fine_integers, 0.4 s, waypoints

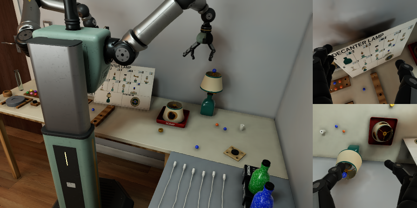R 384 -609 432, 1 0 -100, 0 100 0, 79, tips 0 -49 145, 23 102 129, 0 48 147, -23 101 130. L 515 0 384, 49 -30 -82, -52 -86 0, 126, tips 0 73 145, 23 -71 147, 0 -71 146, -23 -71 147. Base. Camera -949 -519 826, 87 11 -48, 15 -99 5
38384,-60912,43163,16,31333,68,7916,0,-4928,14513,2303,10230,12917,0,4757,14665,-2303,10140,13034,51483,27,38431,27466,-7665,8649,12610,0,7311,14451,2303,-7089,14652,0,-7101,14624,-2303,-7117,14692,0,0,0

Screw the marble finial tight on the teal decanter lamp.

done
